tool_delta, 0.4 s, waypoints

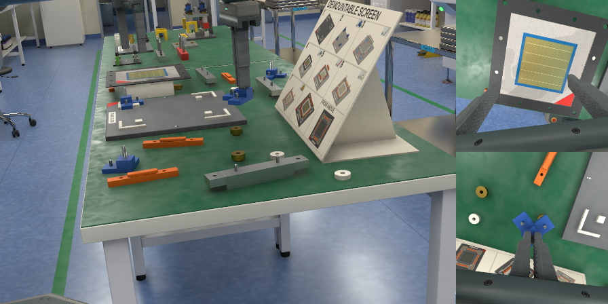R 13 259 1195, 0 100 0, -29 0 96, 6. L -311 252 1764, 0 100 0, 51 0 -86, 128. Base. Camera 385, -2 33 94, 100 7 0

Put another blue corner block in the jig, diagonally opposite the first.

R512617500500500580494 L500500500 B500500500
